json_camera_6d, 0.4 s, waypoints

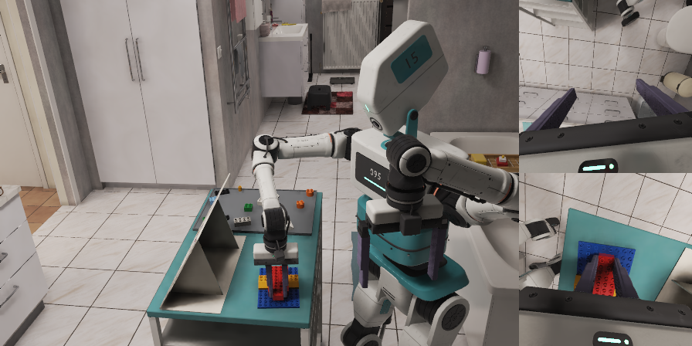R 57 362 1488, 6 90 44, -100 4 6, 30. L 273 202 961, 6 90 44, 99 -10 7, 128. Base. Camera 1016, -6 -90 -44
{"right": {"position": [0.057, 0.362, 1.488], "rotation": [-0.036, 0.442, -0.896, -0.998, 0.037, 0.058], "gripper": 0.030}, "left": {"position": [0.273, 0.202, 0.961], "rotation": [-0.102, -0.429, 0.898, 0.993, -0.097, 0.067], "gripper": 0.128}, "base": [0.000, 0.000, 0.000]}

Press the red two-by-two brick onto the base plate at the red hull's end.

{"right": {"position": [0.057, 0.370, 1.492], "rotation": [-0.036, 0.440, -0.897, -0.998, 0.037, 0.058], "gripper": 0.000}, "left": {"position": [0.273, 0.202, 0.961], "rotation": [-0.102, -0.429, 0.898, 0.993, -0.097, 0.067], "gripper": 0.128}, "base": [0.000, 0.000, 0.000]}
